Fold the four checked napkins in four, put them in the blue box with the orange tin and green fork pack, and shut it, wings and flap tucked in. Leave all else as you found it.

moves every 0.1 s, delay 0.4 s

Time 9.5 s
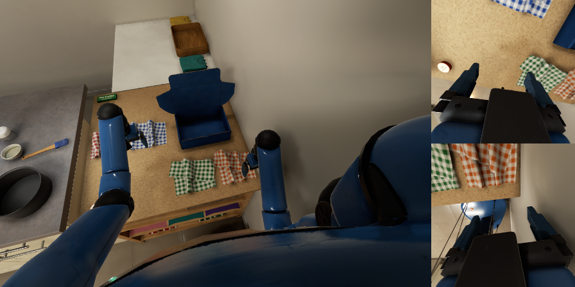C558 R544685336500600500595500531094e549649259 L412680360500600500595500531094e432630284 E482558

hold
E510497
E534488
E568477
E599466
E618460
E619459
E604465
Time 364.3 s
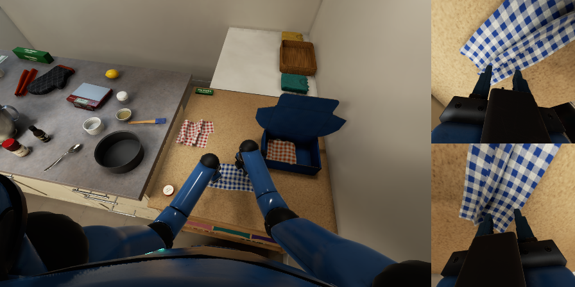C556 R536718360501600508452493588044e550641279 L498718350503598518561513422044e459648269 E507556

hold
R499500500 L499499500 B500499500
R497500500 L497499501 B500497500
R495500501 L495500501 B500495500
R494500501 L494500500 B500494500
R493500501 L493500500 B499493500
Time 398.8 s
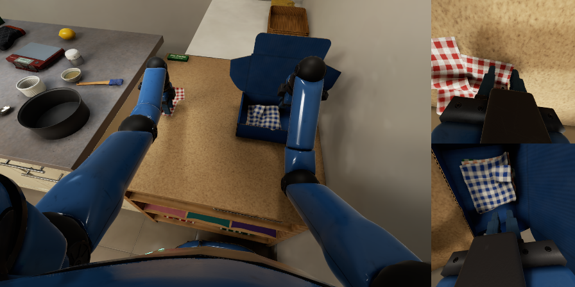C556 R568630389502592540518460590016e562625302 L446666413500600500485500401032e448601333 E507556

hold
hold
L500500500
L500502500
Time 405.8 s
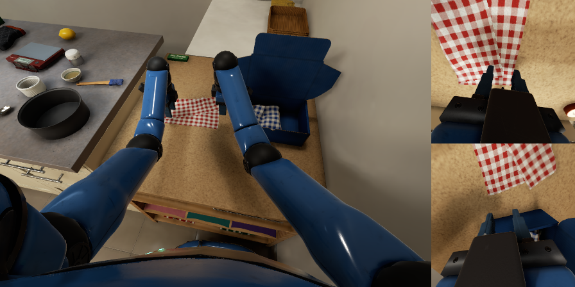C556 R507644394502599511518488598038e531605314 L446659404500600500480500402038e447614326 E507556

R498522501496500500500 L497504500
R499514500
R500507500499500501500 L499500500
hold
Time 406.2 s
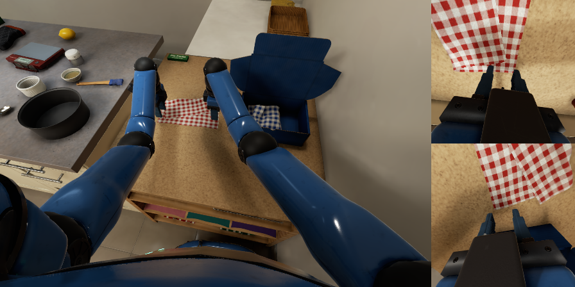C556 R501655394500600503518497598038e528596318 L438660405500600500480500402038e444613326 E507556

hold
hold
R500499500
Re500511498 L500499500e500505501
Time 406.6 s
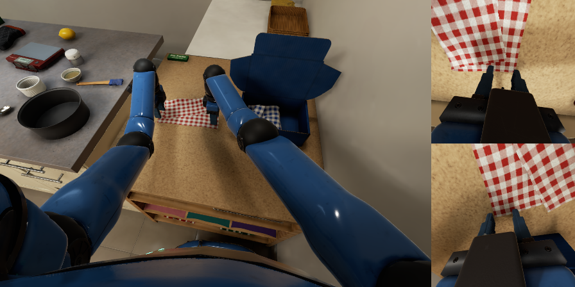C556 R501661395500600499519501598038e528590321 L437661405500600500480500402038e444613326 E507556

Re500518497 Le500509502
Re500520498 Le500511502
Re500518499 Le500511502
R500500499e500516499 Le500511502
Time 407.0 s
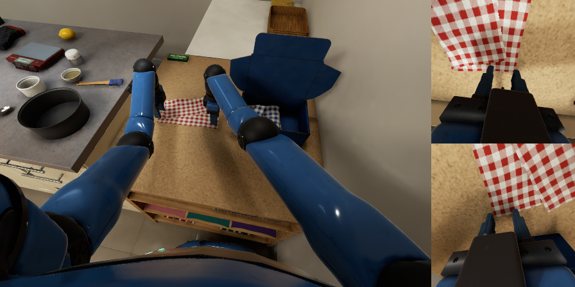C556 R501660395499600500518500598038e528591320 L437660405500600500480500402038e444613326 E507556

Re500511500 L500500499e500508502
Le500505501
hold
hold
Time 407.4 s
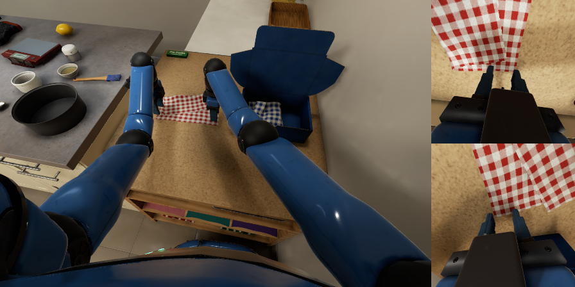C556 R501653395499600500519500598038e528593319 L437654405500600500480500402038e444611327 E507556

hold
hold
R500501500500499500500 L500501500
R500503500 L499503500500498500500
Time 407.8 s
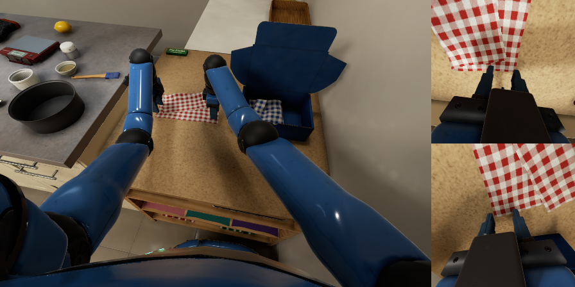C556 R501652395499600500519501598038e528593320 L437652405500600500480500402038e444611327 E507556

R500505500500499500500 L498504499500496500500
R501507500500498500500 L497506498500495499500
R501508500501498499500 L496507498500495499500
R501509500501498499500 L495508498500494500500
R500508500500497500500 L496508499501494500500
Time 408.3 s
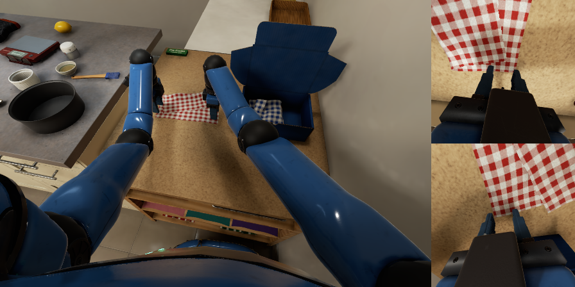C556 R501653395499600499517501598038e528592320 L437653405500600500482500402038e444611327 E507556

R500506500 L497507499500495500500
R500505500500499500500 L498504499500496500500
R500504500 L498502499
R500501500500499500500 L499501499500499500500
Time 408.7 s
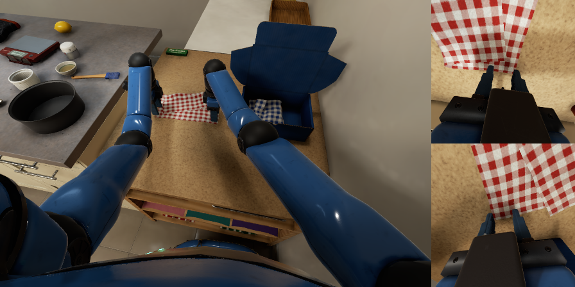C556 R501657395500600500514500599038e528592320 L435657404501600500490500400038e443613326 E507556

hold
hold
hold
R500501500 L500501500
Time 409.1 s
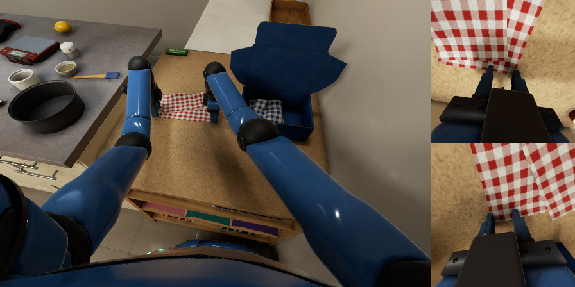C556 R501659395500600500512500599038e528591320 L434659404501600500495500400038e442613326 E507556

R500503500 L500503500
R500503500 L500503500
R500502500 L500502500
R500502499 L500502500
hold
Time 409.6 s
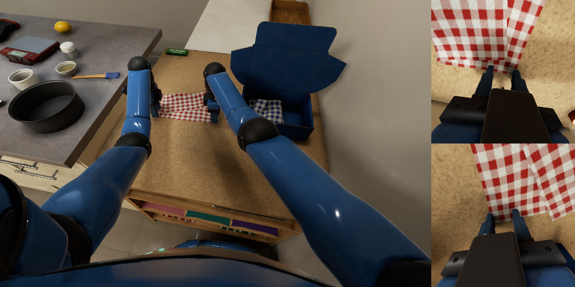C556 R501659395500600500512500599038e528590320 L434659404501600500495500400038e442613326 E507556

hold
R500502500
R500503500
L500503500
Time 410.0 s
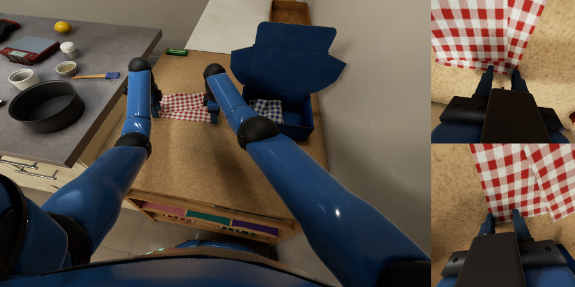C556 R501660395500600500512500599038e528590321 L434660404501600500495500400038e442613326 E507556

R500503500500500500497 L500503500500500500497
hold
R500503500500500500493 L500503500500500500493
hold
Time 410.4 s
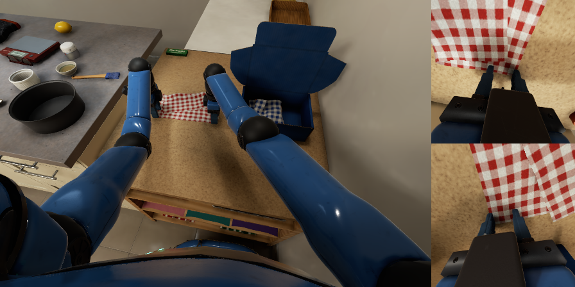C556 R501660395500600500512500599038e528590321 L434660405501600500495500400038e442613326 E507556

R500503500500500500490 L500503500500500500490
hold
R501504500500500500495 L500503500500500500497
hold
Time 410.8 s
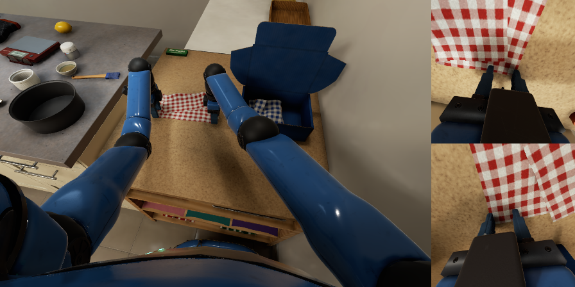C556 R501660395500600500512500599034e528590321 L434660405501600500495500400031e442613326 E507556

R500503500500500499496 L500503500500500500496
hold
R500503500500500500496 L500503500500500500496
hold
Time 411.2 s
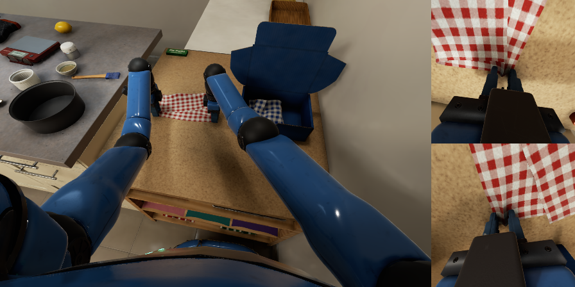C556 R501660395500600501512500599023e528591321 L434660404501600500495500400023e442613326 E507556

R501503500500500500496 L500503500499500500496
hold
R501504500499500500497 L500503501500500500497
hold
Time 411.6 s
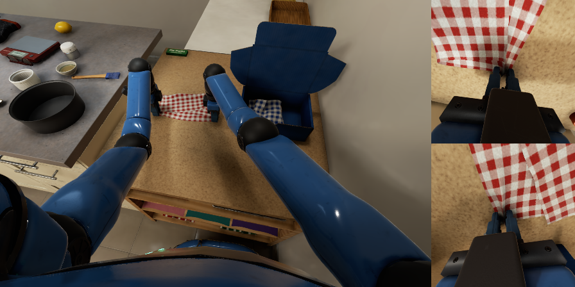C556 R501660395500600501512499599016e528591321 L434660404501600501495501400016e442614326 E507556

R500504500500500500497 L500504500500500500497
hold
R500503500 L500504500500500500495
hold
